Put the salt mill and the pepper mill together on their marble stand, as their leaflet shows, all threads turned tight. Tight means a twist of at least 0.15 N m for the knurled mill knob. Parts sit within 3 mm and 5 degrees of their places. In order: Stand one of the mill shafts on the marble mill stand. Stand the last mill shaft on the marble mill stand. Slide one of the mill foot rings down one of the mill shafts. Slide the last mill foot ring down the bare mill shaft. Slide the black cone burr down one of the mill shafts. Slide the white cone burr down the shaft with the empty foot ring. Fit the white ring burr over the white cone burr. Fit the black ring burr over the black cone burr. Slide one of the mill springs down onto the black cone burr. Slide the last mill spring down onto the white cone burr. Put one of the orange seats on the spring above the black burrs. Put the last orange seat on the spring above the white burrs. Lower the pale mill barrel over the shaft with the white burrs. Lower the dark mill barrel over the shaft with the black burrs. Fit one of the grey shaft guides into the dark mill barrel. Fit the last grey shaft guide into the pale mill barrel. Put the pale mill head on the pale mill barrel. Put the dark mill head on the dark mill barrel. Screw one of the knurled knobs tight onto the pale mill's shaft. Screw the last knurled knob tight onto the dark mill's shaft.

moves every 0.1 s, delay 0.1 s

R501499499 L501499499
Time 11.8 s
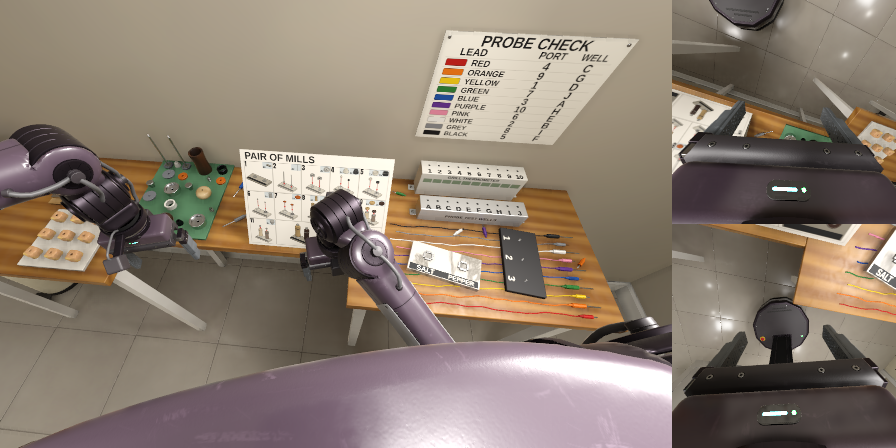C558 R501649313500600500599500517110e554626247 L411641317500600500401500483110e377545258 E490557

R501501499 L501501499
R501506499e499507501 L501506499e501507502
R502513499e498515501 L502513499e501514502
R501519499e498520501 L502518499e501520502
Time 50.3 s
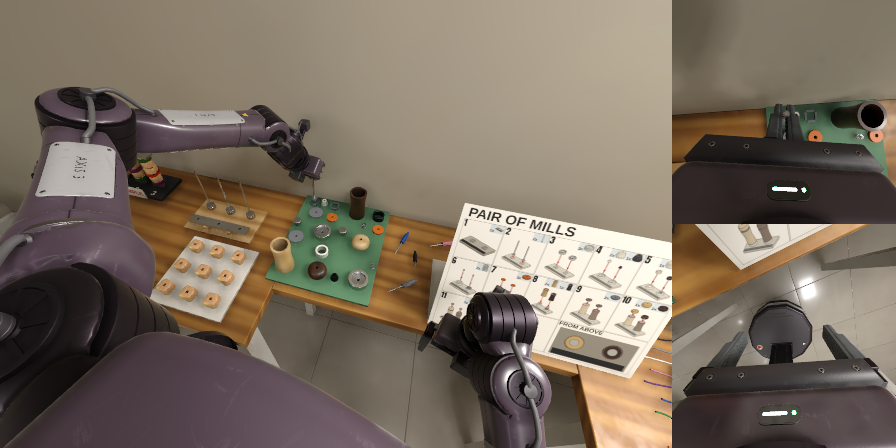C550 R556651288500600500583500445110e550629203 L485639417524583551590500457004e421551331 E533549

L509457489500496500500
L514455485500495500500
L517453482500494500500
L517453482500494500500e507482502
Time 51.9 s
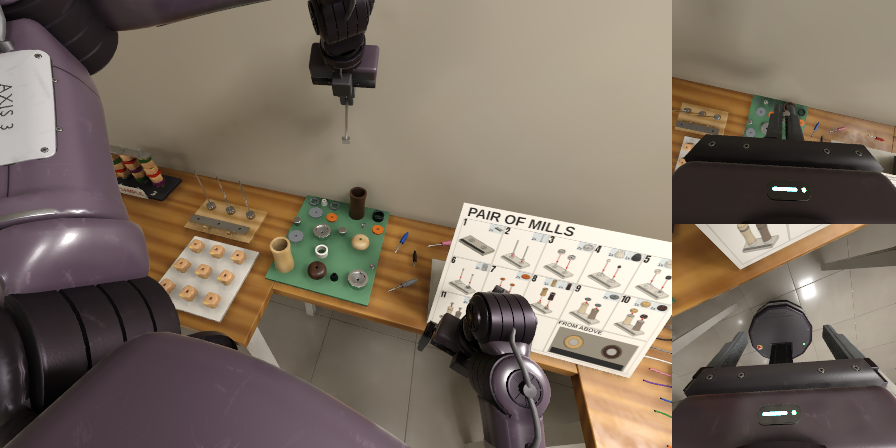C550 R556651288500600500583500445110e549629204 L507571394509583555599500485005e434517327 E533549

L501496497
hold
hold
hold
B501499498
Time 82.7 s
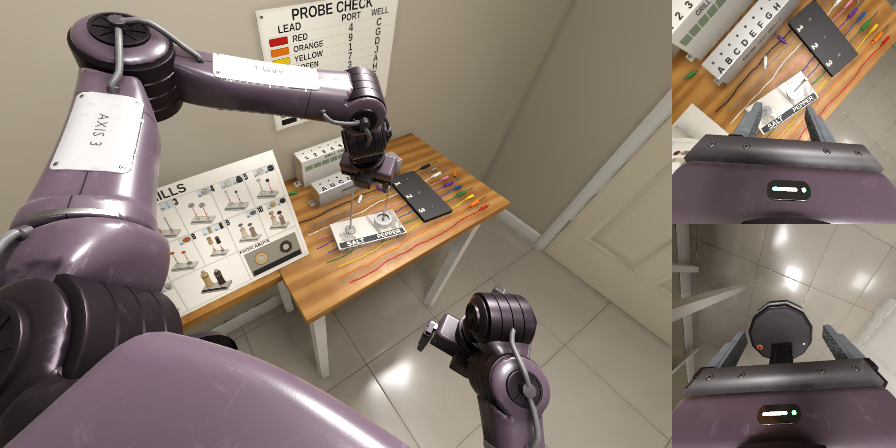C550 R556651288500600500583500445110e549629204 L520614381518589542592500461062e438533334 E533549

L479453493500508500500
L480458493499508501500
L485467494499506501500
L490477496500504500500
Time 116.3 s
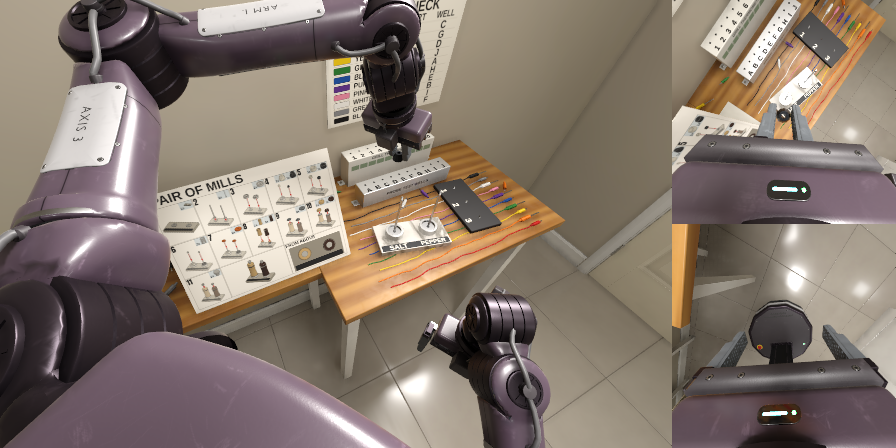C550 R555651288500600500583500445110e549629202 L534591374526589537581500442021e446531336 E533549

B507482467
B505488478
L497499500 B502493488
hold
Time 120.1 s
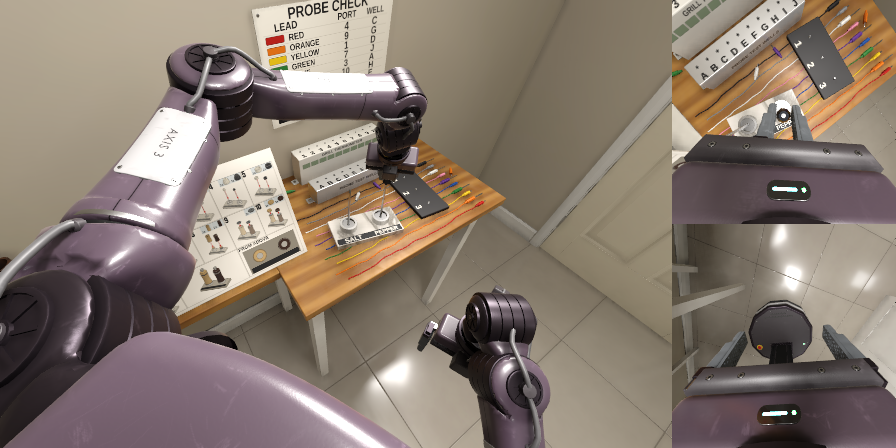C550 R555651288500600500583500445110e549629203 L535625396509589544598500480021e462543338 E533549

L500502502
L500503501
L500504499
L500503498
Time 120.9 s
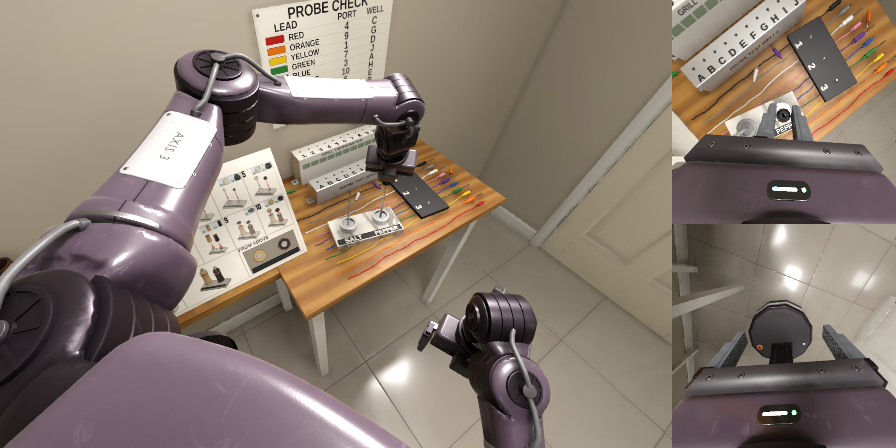C550 R555651288500600500583500445110e549629203 L535628397509589544598500480021e463545338 E533549

L500505498
L500512498
L500523499
L501531499
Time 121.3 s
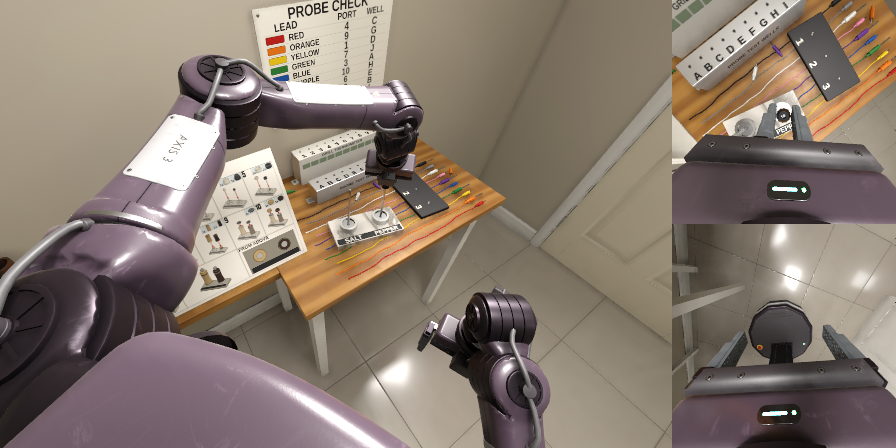C550 R555651288500600500583500445110e549629204 L535634397509589544598500480021e464548339 E533549

L500537499
L500538499
L499536498
L500531498
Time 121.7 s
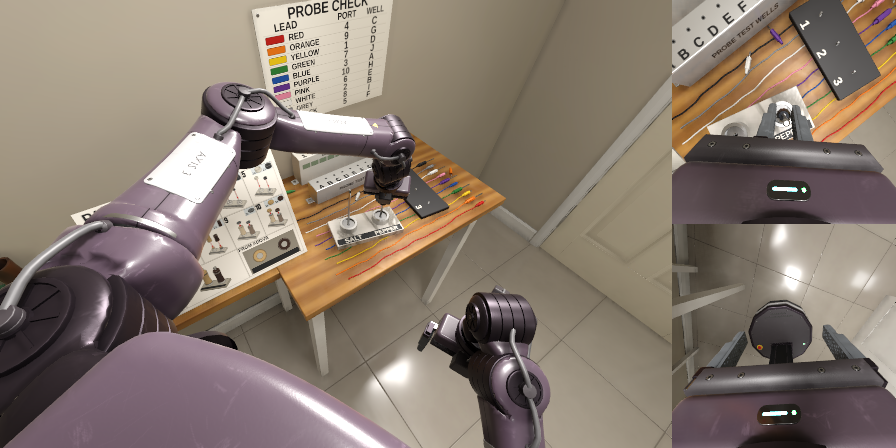C550 R555651288500600500583500445110e549629203 L535651397509589544598500480021e467556338 E533549

L500524499
L500516498
L500509498
L499505499500500500510
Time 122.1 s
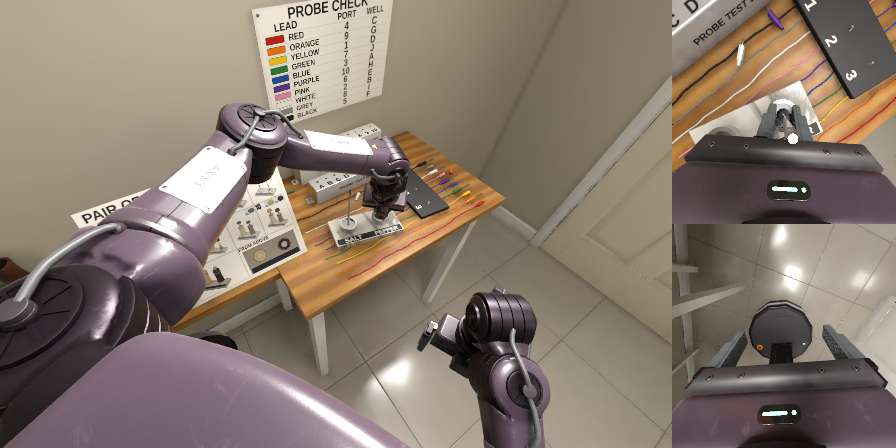C550 R555651288500600500583500445110e549629203 L535659397509589544598500480021e469561338 E533549

L499502499
hold
hold
hold
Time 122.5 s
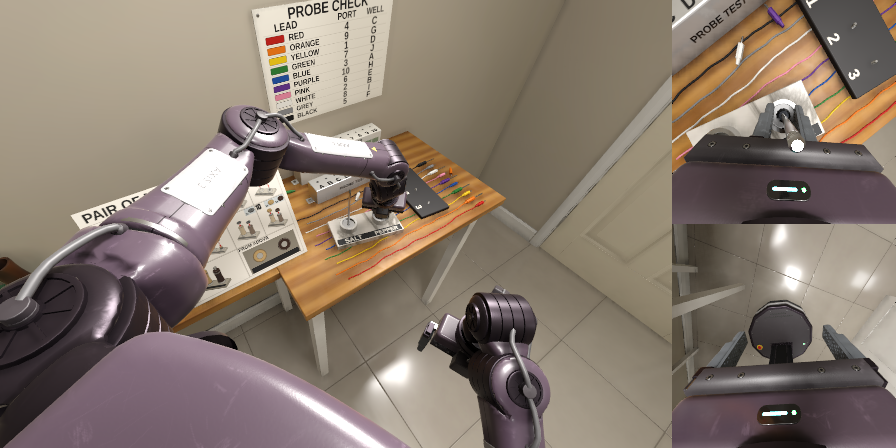C550 R555651288500600500583500445110e549629203 L535660397509589544598500480031e469562338 E533549

hold
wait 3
L499494494
L498487489501500500497
L496475484
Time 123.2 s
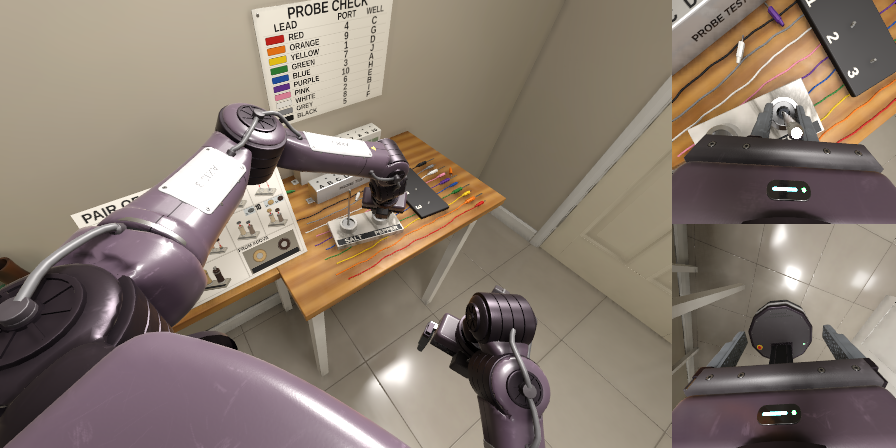C550 R555651288500600500583500445110e549629203 L534657395509589545598500480031e467560338 E533549

L493465480
L490458483501501500500
L486453488502501500500e478474501
L485450491503501500500
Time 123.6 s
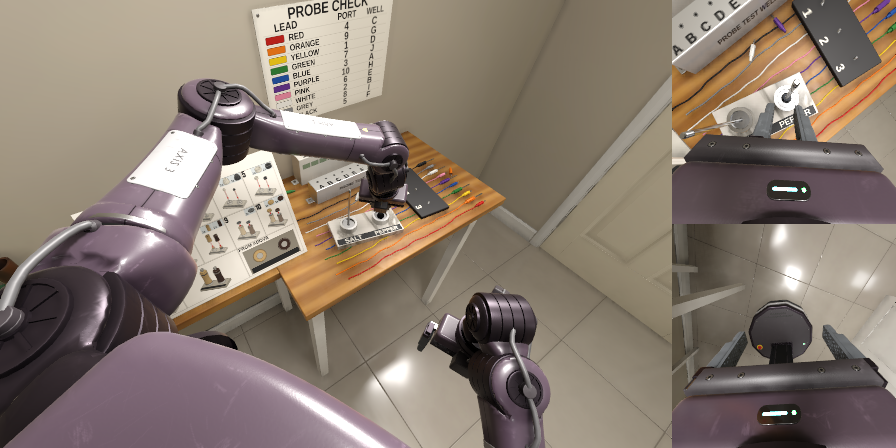C550 R555651288500600500583500445110e549629204 L530640389510588547598500479028e456550339 E533549

L484450493503501500500
L484450494502501500500
L484450494502501500500
L484450494503501499500
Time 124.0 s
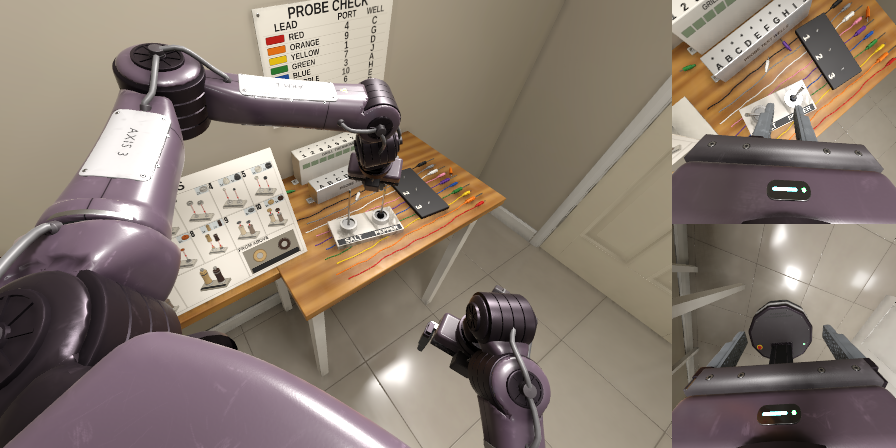C550 R556651288500600500583500445110e549629204 L523618386512586550597500477028e444541338 E533549

L485451494503501499500
L486455494502501500500e485480492
L487460495502500500500e489476491
L491469496502500500500e492478491
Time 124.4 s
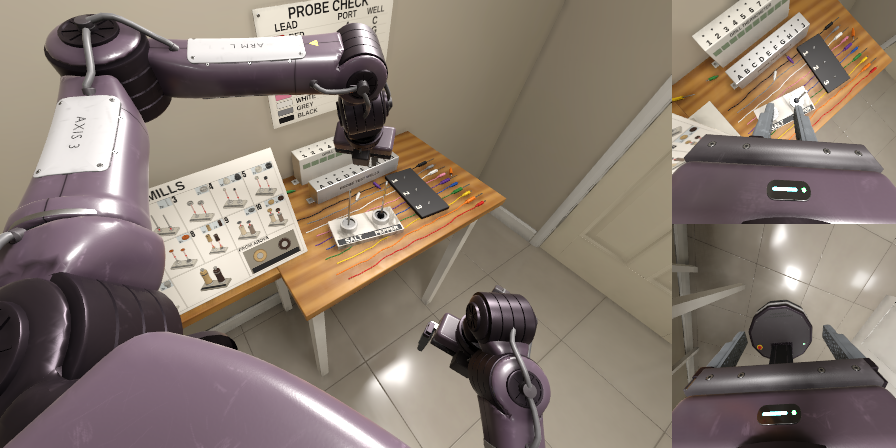C550 R556651288500600500583500445110e549629204 L517599384513584553597499476028e436532334 E533549

L494479496e496483493
L496487497e499490496
L498492498501500500500
hold
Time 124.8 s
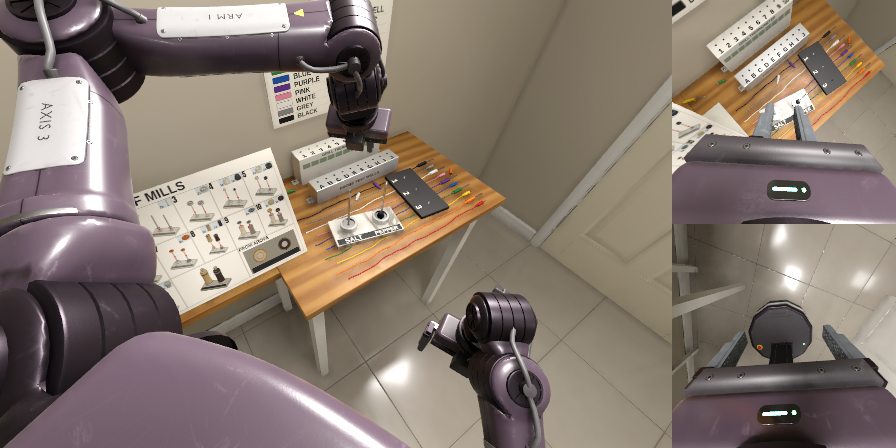C550 R556651288500600500583500445110e549629204 L514592384514583554597500476028e434527331 E533549

hold
hold
B499501502
B498505510
B496512521
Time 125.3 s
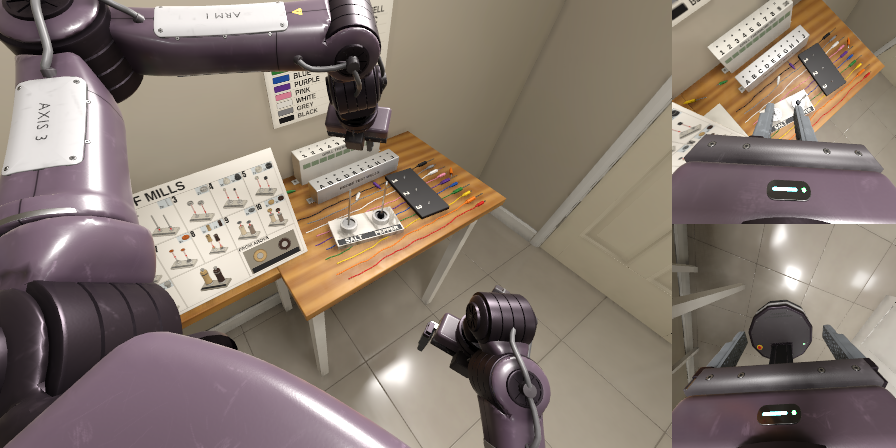C550 R555651288500600500583500445110e548629204 L514592384514583555597500476028e432527331 E533549

B493518531
B490523541
L495499500 B487528550
B485532558
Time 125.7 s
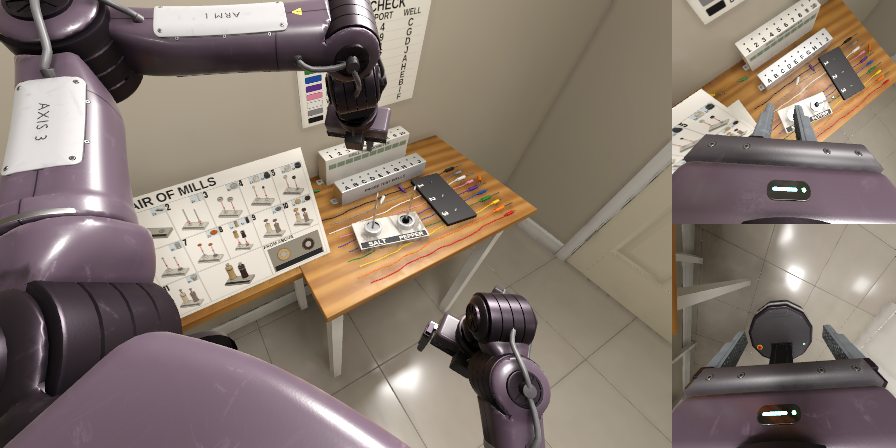C550 R555651288500600500583500445110e547629205 L514592384513583555597500476028e428527330 E533549

B484535565
B482538571
B481540574
B480541576
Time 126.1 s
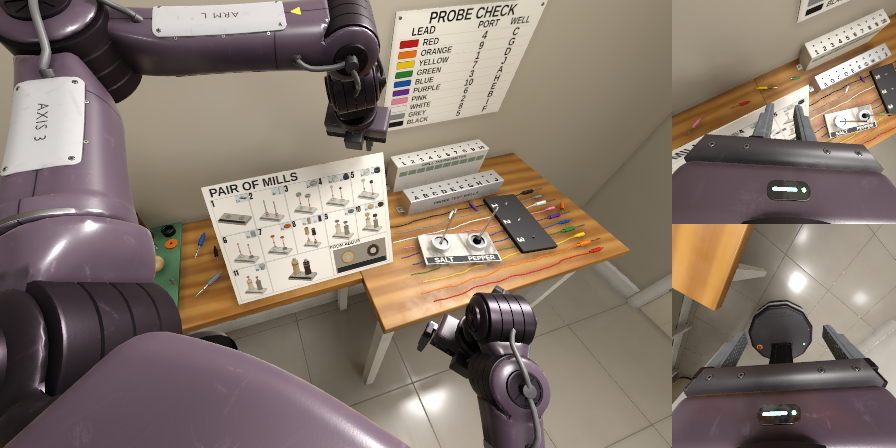C550 R555651288500600500583500445110e547629205 L514592384514583555597500476028e427527330 E533549

B480542578
B480542577
B481540575
B482538571
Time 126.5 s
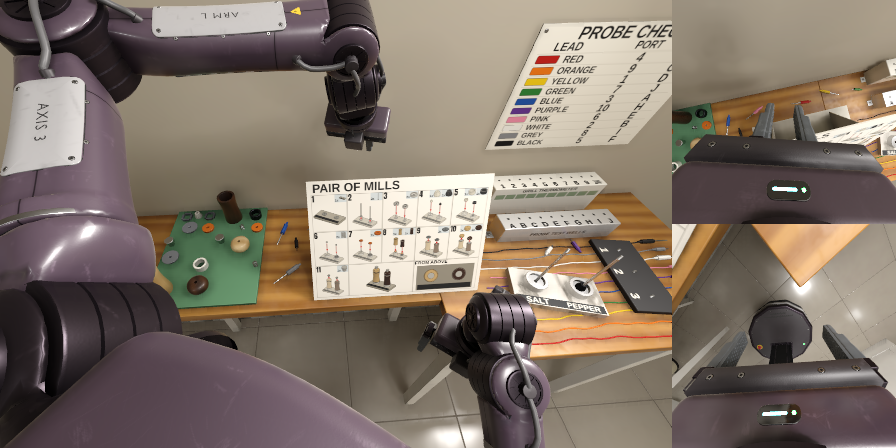C550 R556651288500600500583500445110e548629205 L514592383514583554597500476028e428527329 E533549

B483536566
B485532559
B488527551
B490523542
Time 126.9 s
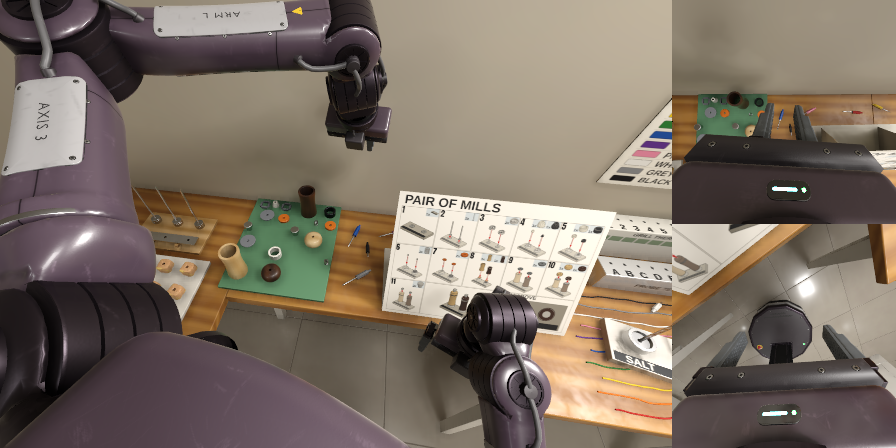C550 R556651288500600500583500445110e549629204 L515592383514583554597500476028e431527330 E533549

L503499498 B492518533
B495513523
B498507512
hold
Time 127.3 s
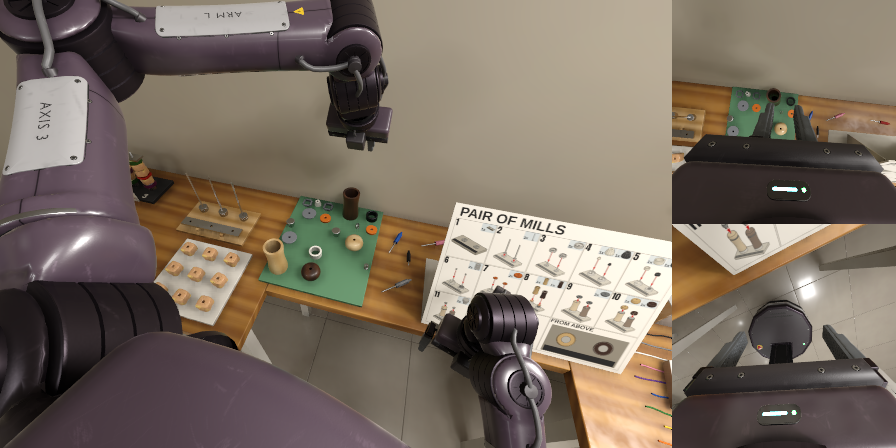C550 R557651288500600500583500445110e550629204 L515592384514583555597500476028e435527331 E533549

hold
hold
hold
L497499499500500500500
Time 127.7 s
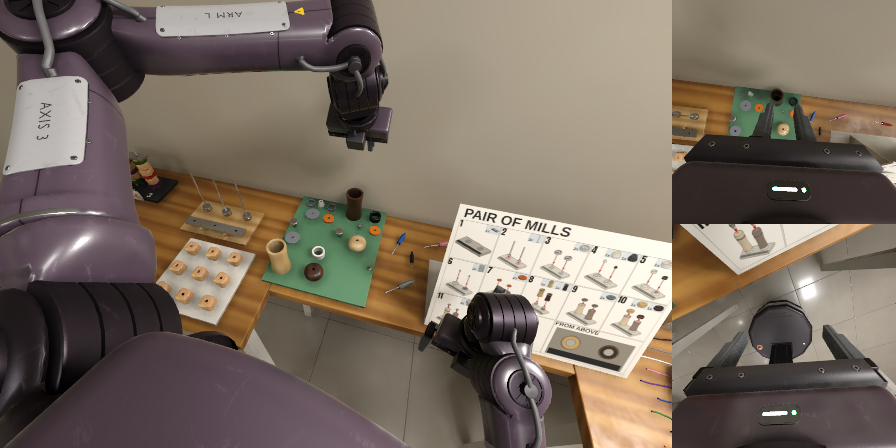C550 R556651288500600500583500445110e549629204 L514592384514583555597500476028e433527331 E533549

hold
hold
hold
hold
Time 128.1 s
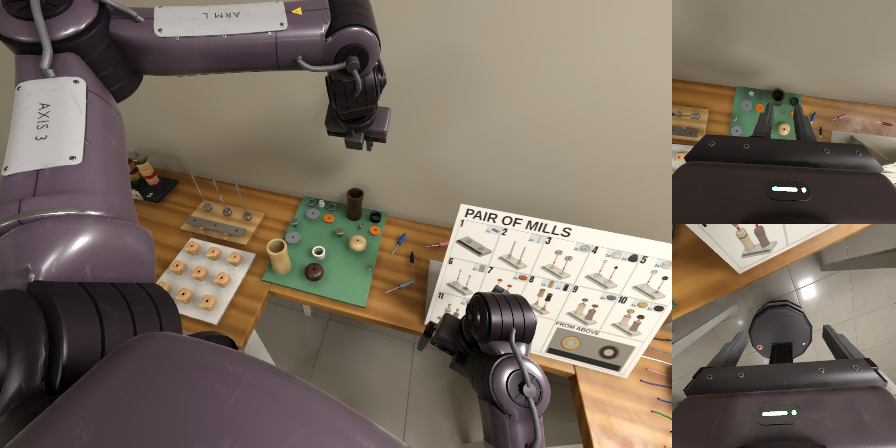C550 R556651288500600500583500445110e550629204 L514592384514583554597500476028e434527331 E533549

hold
L497505501
L494512505
L490522511
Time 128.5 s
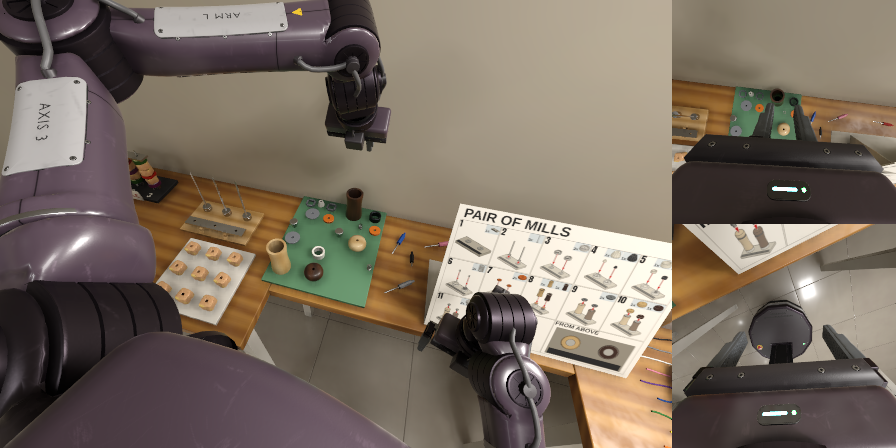C550 R556651288500600500583500445110e549629204 L514594385514583554597500476028e433529332 E533549

L487531515
L485538518
L483540520
L482541520e495515502
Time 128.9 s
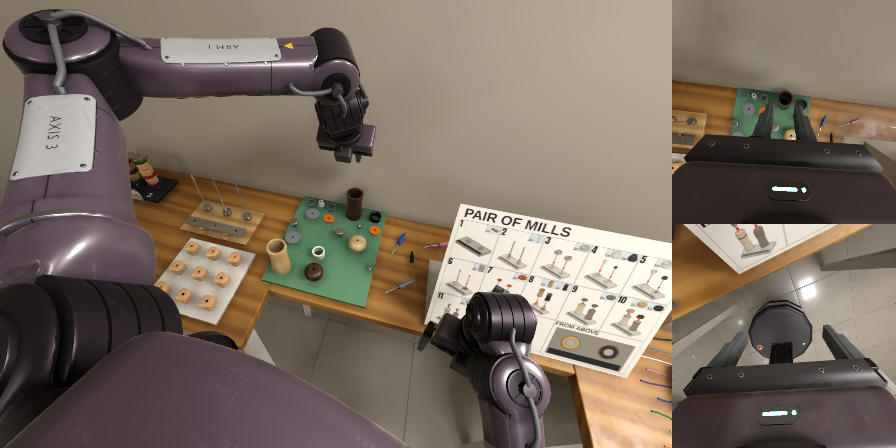C550 R556651288500600500583500445110e549629204 L508609392513583554597500476028e429537333 E533549

L483540520
L483540520
L482541520
L482541520e500523503
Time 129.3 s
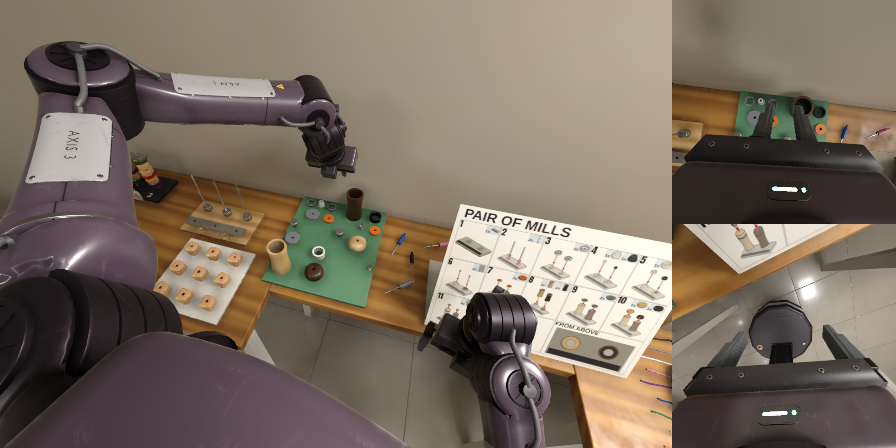C550 R556651288500600500583500445110e549629204 L500628402513583554597500476028e428544334 E533549

L483540520
L485537518
L488532516
L491524511
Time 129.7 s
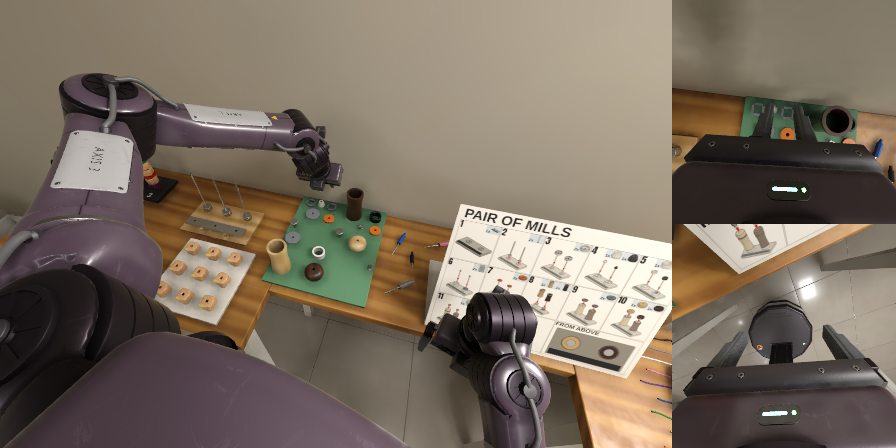C550 R556651288500600500583500445110e550629203 L493646411513583554597500476028e430552335 E533549

L493515507
L496509503
L498504501
L500501500
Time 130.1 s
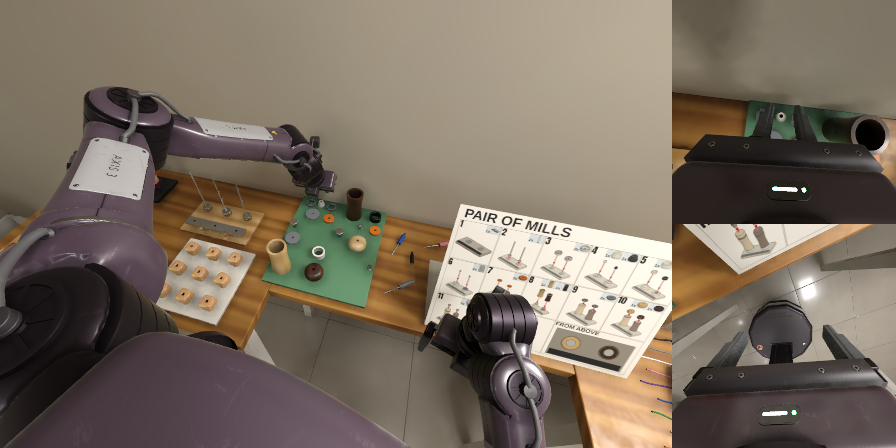C550 R556651288500600500583500445110e550629203 L490653414513583554597500476028e431554335 E533549

hold
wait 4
L500498499
hold
hold
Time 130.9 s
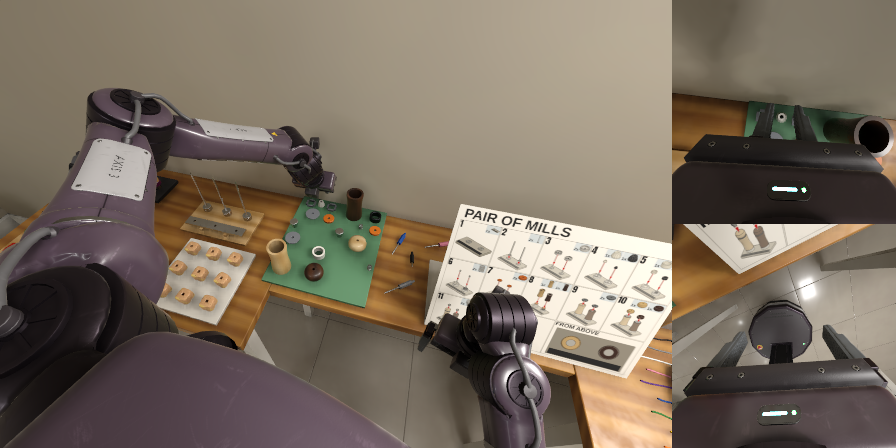C550 R556651288500600500583500445110e549629203 L490653415514583554597500476028e431555335 E533549

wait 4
L499504498
L499510498
L499516499
L500520499500501500500
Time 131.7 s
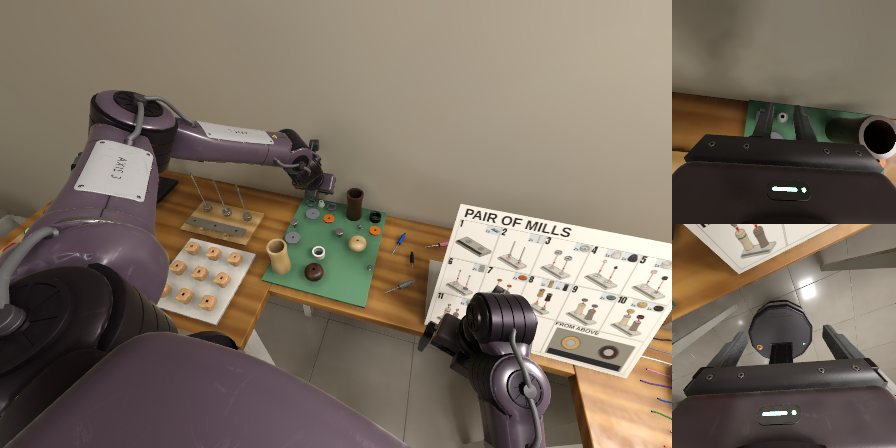C550 R556651288500600500583500445110e550629203 L490656415514583554597500476028e433557336 E533549

L500518498
L500513498500500500485e504512500
L500507498
L499504499
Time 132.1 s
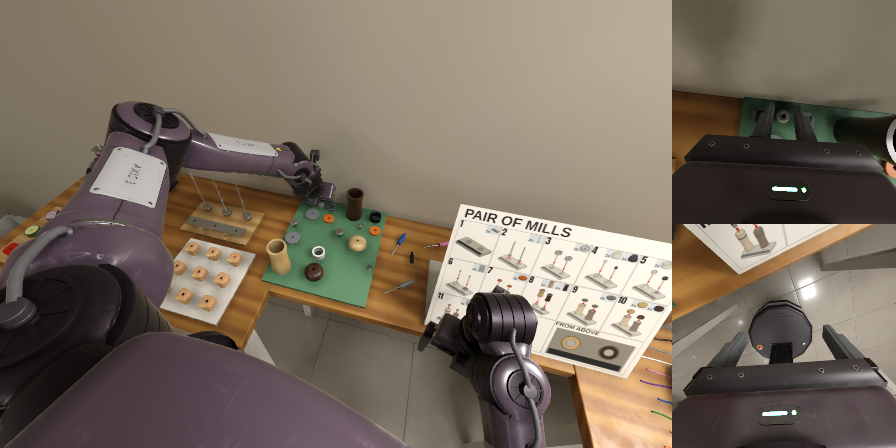C550 R556651288500600500583500445110e549629203 L489664415514583554597500475028e434561336 E533549

hold
L500500498
hold
hold
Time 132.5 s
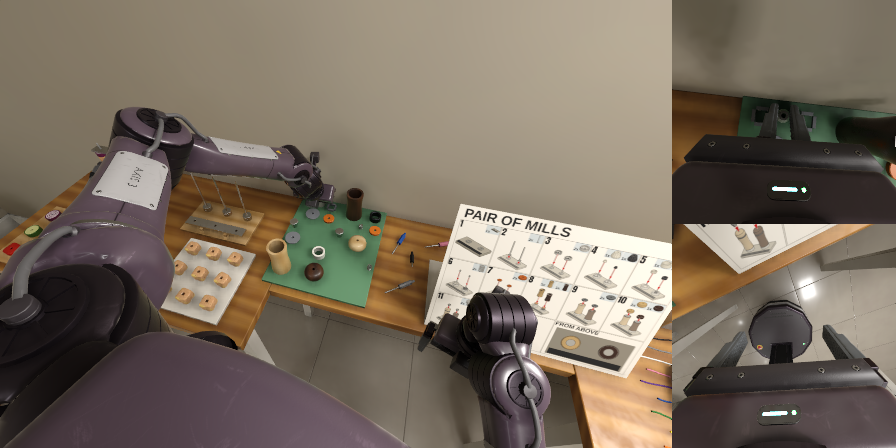C550 R556651288500600500583500445110e550629204 L489664415514583554597500475016e434561336 E533549

hold
hold
L500494498
L500485498
L502472497
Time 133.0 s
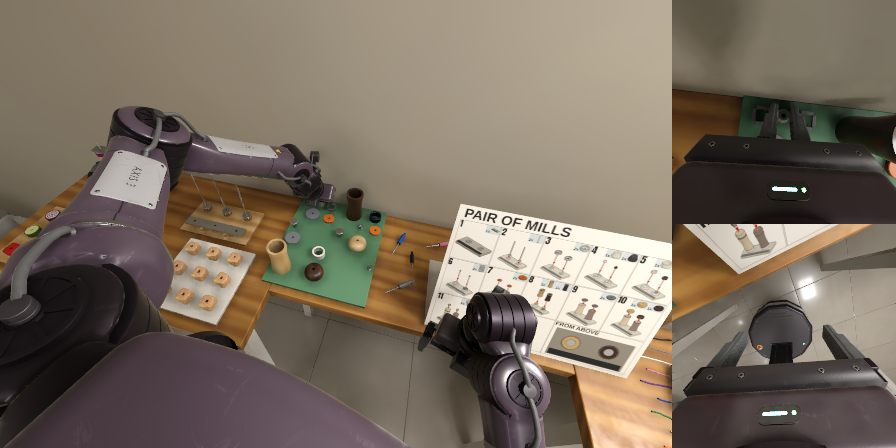C550 R556651288500600500583500445110e549629203 L489662415514583554597500475016e433560335 E533549

L503464492500499500500
L507458486500498500500
L511454481500497500500
L512453479500496500500
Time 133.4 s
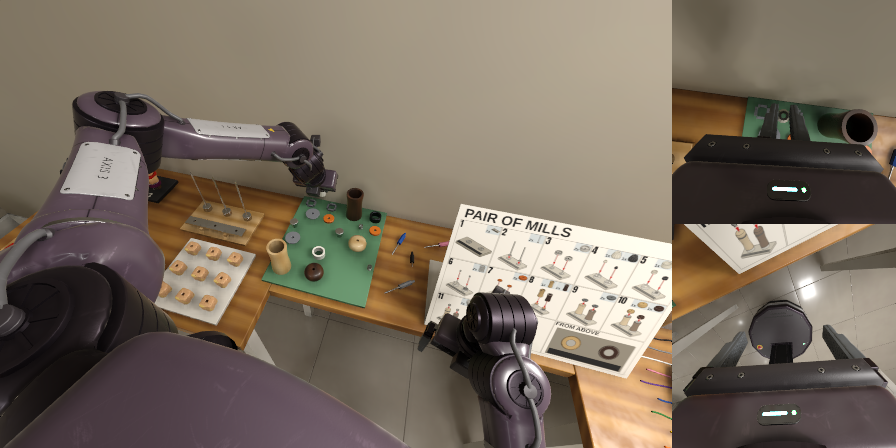C550 R556651288500600500583500445110e550629203 L492644410513583555598500478016e427553334 E533549

L512454479500496500500e497483498
L512454479500496501500
L512453479500496501500
L512453479500496500500
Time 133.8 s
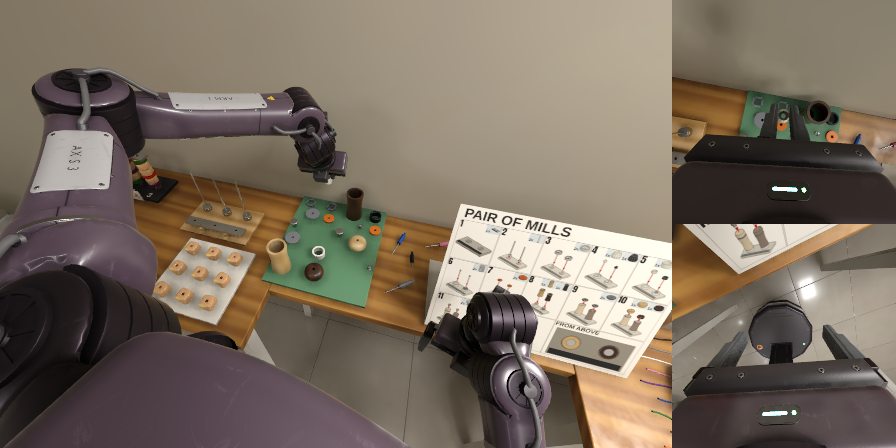C550 R556651288500600500583500445110e549629204 L497624401509583556599500484016e425546332 E533549

L512454478499496500500
L512454478499496501500
L513454479500496501500e514475501
L512457480500497500500e516469499
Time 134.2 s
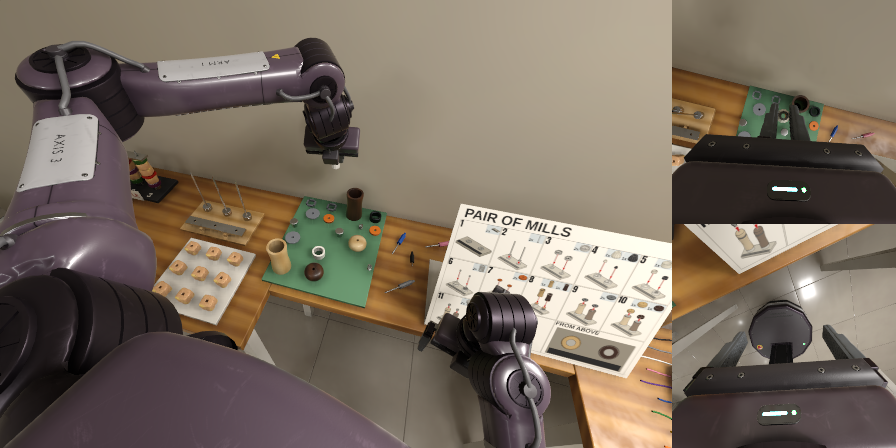C550 R556651288500600500583500445110e550629204 L502604392506583556599500489016e428538332 E533549

L510462482500497500500e514468496
L507472486e512474496
L505480490499498501500e510480496
L503488494e508486497
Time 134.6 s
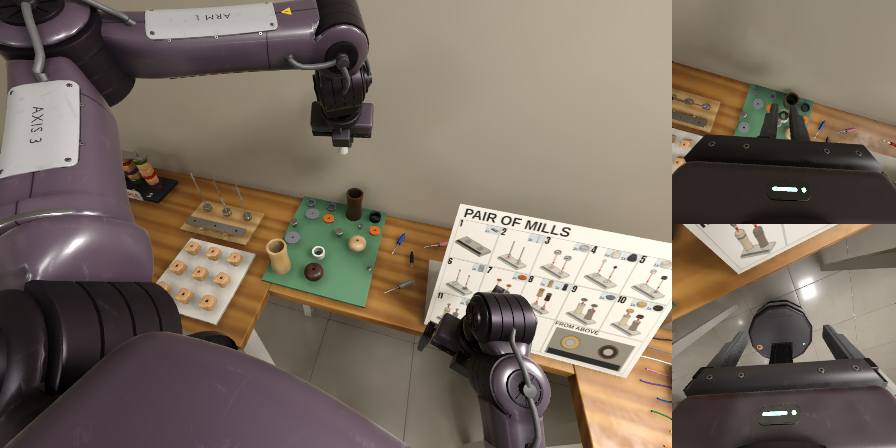C550 R556651288500600500583500445110e549629204 L505591387504583556600500493016e432526331 E533549

L502493496e505491498
L501496497e503495499
hold
hold
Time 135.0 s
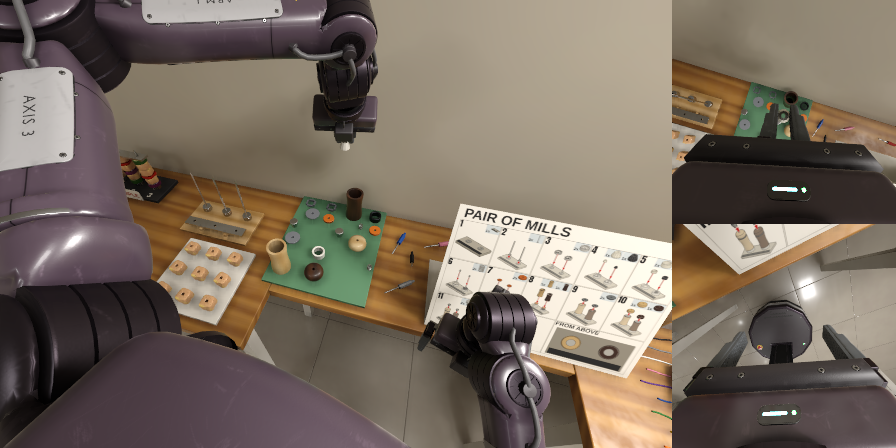C550 R556651288500600500583500445110e549629204 L506589386504583555600500493016e433524330 E533549

hold
hold
hold
L501500498
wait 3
B501499498
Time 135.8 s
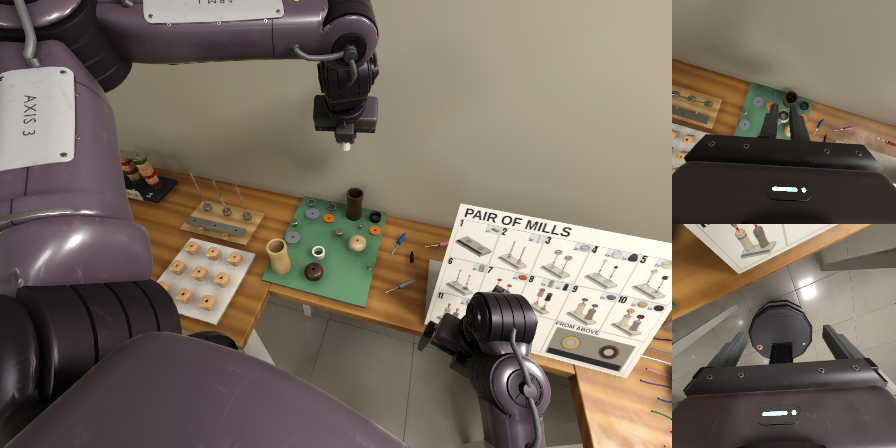C550 R556651288500600500583500445110e549629204 L506590386504583555600500493016e433524330 E533549

B502495490
B504489479
B506483469
B508477459
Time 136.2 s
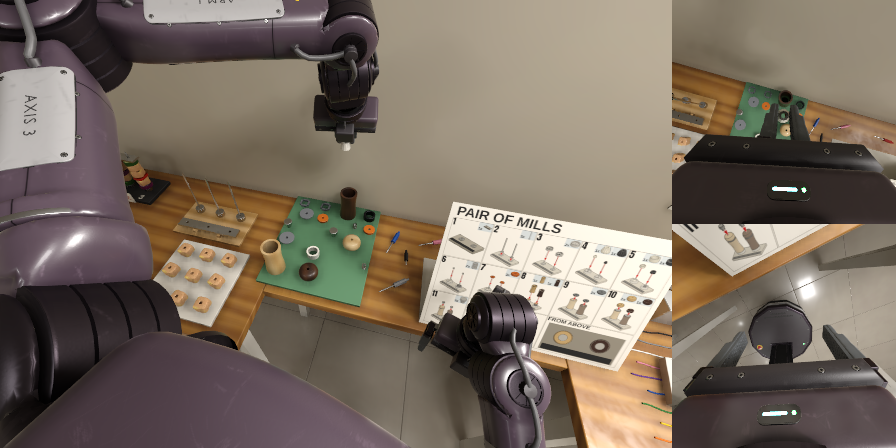C550 R557651288500600500583499445110e552629202 L507590386504583555600500493016e438524330 E533549

B510472450
B512468442
B512464435
B513461429
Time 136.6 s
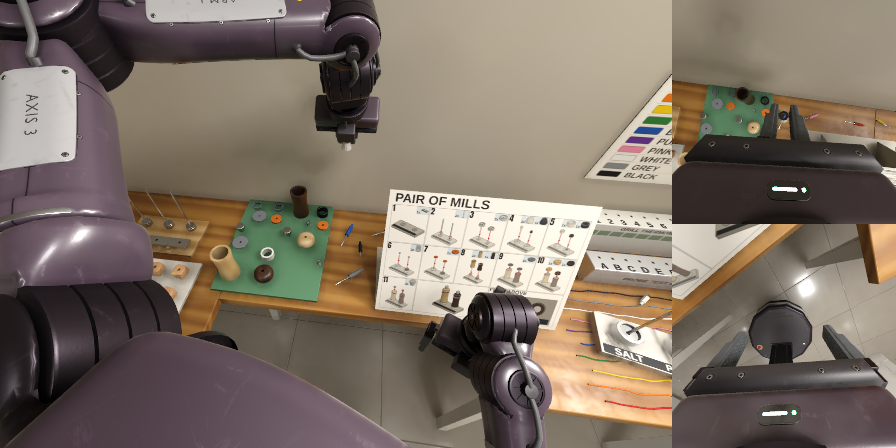C550 R556651288500600500583500445110e552629201 L507590386504583555600500493016e439524330 E533549

B513460426
B514458423
B514457423
B514458423
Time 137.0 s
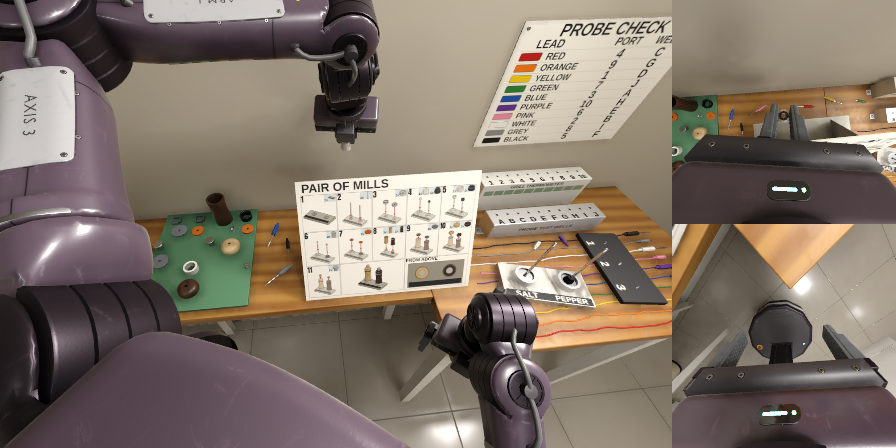C550 R556651288500600500583500445110e551629201 L506590385504583555600500493016e439524330 E533549

B513459425
B512461429
B512464435
B511468441
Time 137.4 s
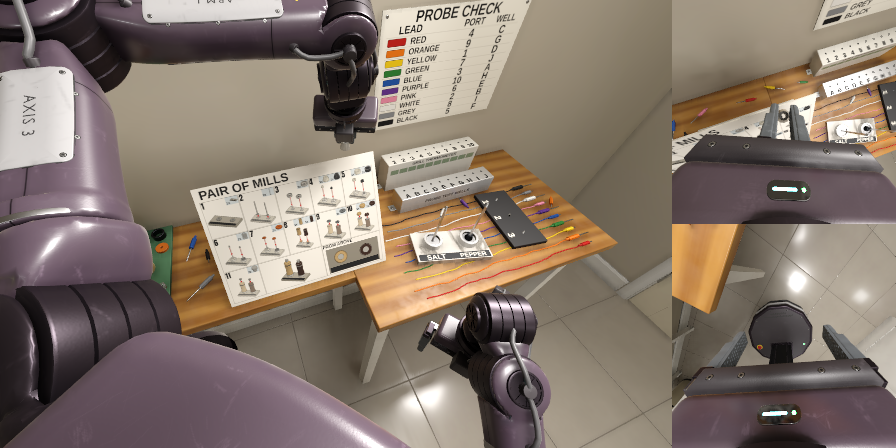C550 R555651288500600500583500445110e550629201 L506590385503583555600501493016e437524330 E533549

B510472448
B508477457
B507482467
B505488478
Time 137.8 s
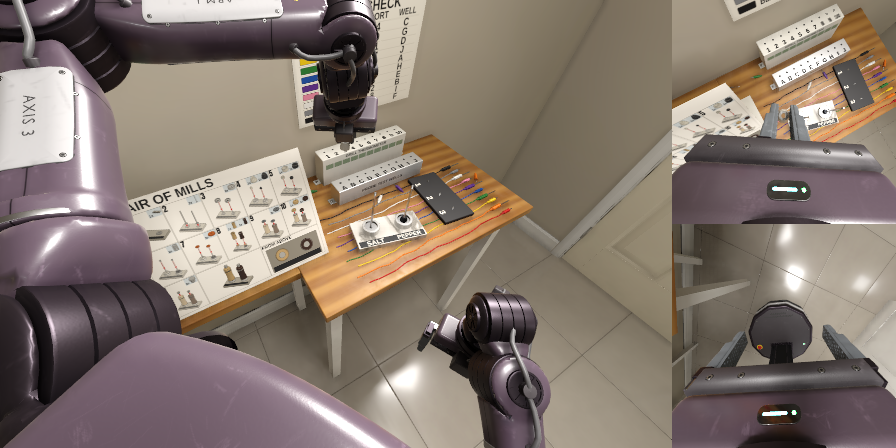C550 R555651288500600500583500445110e549629203 L505589386503583555600501493016e434524330 E533549

B503494489
hold
hold
hold
